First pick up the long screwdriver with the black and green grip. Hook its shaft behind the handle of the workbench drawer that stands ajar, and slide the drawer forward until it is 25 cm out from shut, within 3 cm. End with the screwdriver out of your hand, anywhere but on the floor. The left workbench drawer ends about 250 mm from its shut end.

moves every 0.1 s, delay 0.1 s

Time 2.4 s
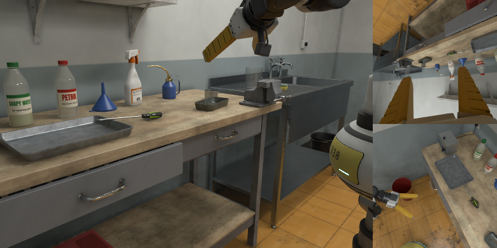C515 R532503444482549585405514472111e621409427

hold
R499501502499500501500
R497502505498500502496
R492504515493499505500
R484508526488499509493
R478511537484499514500
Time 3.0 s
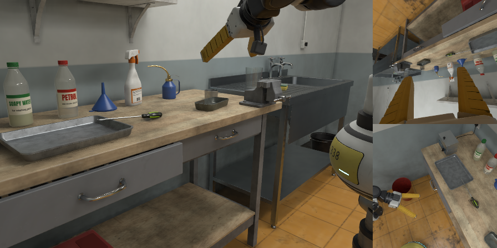C515 R530504449479554582405507471103e622409429

R474512542481499518496
R473512544480499520500
R473512545480500521495
R472513545480501521500
R472512544480502520496
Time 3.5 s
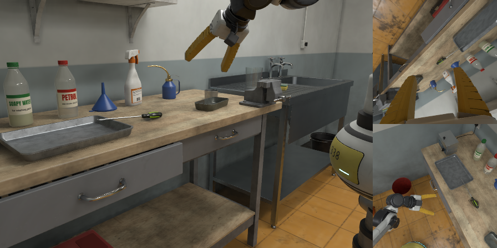C515 R516511471460569561408468476094e629407436

R473512545480504520500
R474511544480505519495
R473511543479507518500
R474511544478508516496
R474511544477508514500
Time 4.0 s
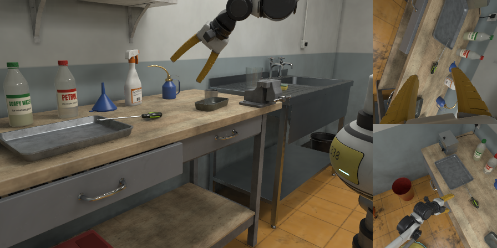C515 R501517494441571539424435504082e622408443

R474512544475509513495
R474514542474508510500
R474516542473507507496
R474517541473505505500
R474519540472503503495
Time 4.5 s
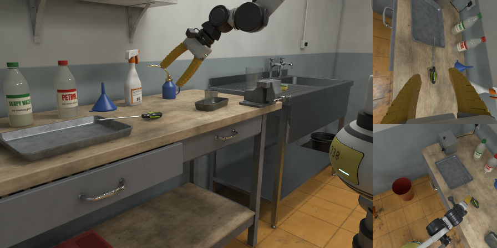C515 R488525516433573514439435545073e606416459

R474522539471501500500
R475525536471499498495
R476529532471497496500
R477533527473495494496
R481535520476495492500
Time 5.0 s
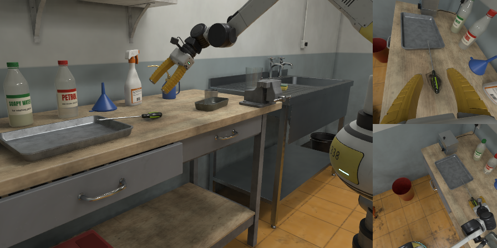C515 R475536533435573479438464570064e589438484

R485535513480495492500
R491528504485495494500
R495520499490497495500
R498513499494498497500
R499507499497499499500
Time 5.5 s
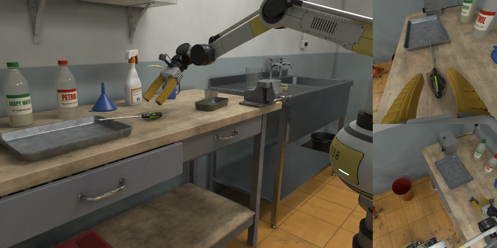C515 R468553539448569450429498571060e578471499

hold
R500501500500500500500
hold
hold
R500500500500500500495
R499503499
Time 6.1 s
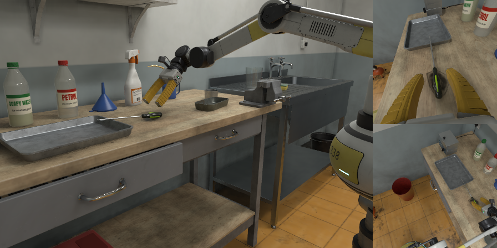C515 R468554539449568448429500570060e577475500

R498509498500500500490
R497518496
R496525495500500500494
R497525496
R498521498500501500494
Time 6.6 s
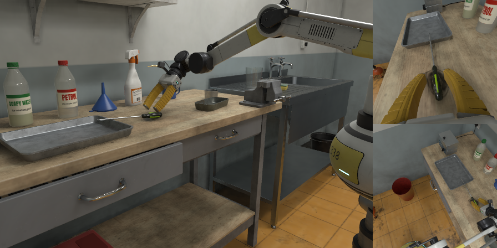C515 R467561537448568448429500570045e575480500

R500514499
R500507499
R500503500
hold
hold
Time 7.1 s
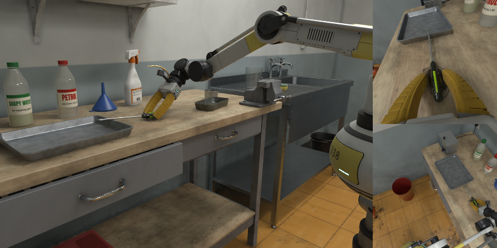C515 R467567536448568448429500571040e575484501

R500500500500500499460
hold
hold
hold
hold
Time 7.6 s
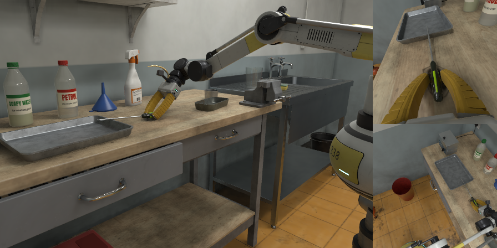C515 R467567537449568448429501571021e575484501

hold
hold
hold
R500497500
R500492500
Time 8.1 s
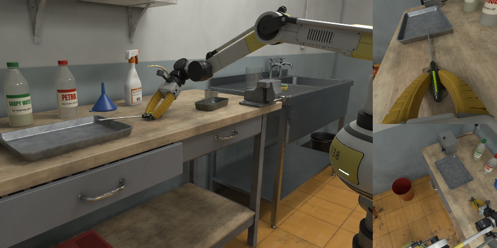C515 R466567537449568448429500571020e575484501

R500480500
R500468500
R501457500
R501450500
R500447500
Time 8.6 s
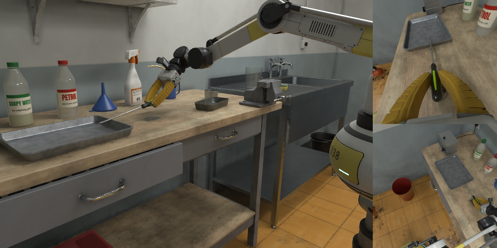C515 R467552537449569448429501571018e576475499

R500448499500500501500
R500451496502500504500
R502453491505500508500
R504462481507500510500
R506471471509501511500
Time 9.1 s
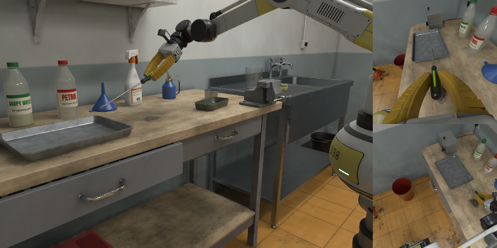C515 R467528535445568451429494571016e581457494

R509478463512501511500
R511482458515500510500
R511486452517499509500
R511489447519499509500
R513491444521498508500
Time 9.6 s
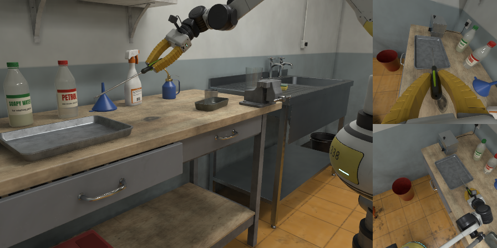C515 R471517515432565467434464566016e593429476

R514493443523497507500
R514495444523495505500
R513497443523494504500
R513498443523492503500
R511499444523491502500
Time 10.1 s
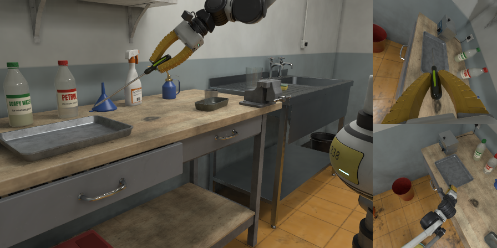C515 R479513483425565492437432536016e608414454

R510501444522489501500
R509502443522488499500
R507505444522487497500
R505508446521487494500
R502510452519489491500
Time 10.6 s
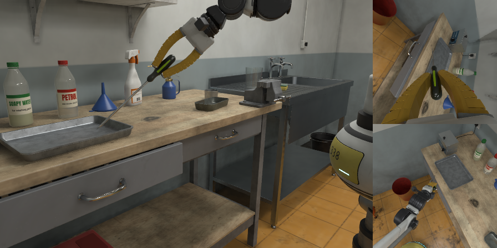C515 R484514456425566503433425497016e617410441

R499512461516491490500
R497512472511493491500
R496511481508495493500
R497507490504498495500
R498504496502499497500
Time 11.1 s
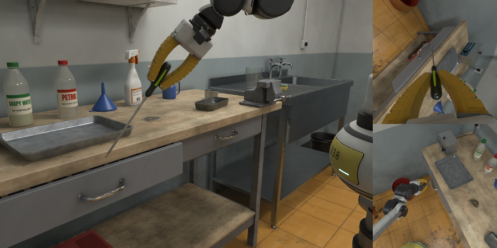C515 R484521437435575512426441467016e612411436

R499501499
hold
hold
R499501501501500499500
R497503502503500498500
R492508504505499494500
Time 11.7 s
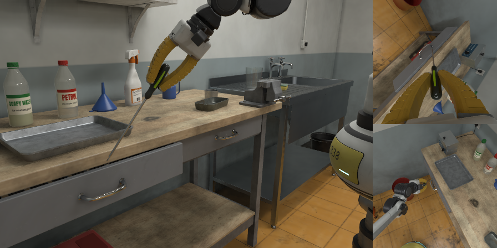C515 R483521436437577513425444466016e611411435

R487513506506499491500
R484519506506499491500
R484522505506499493500
R486524502504499495500
R487526499502500497500
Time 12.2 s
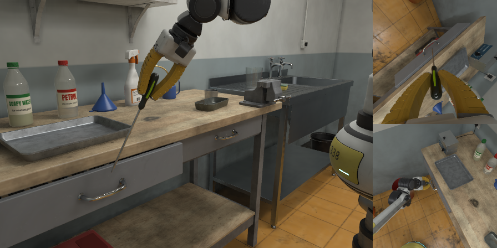C515 R477528439446582519419456460016e599417434

R487528498
R487530497
R486532497
R486533497
R486532496
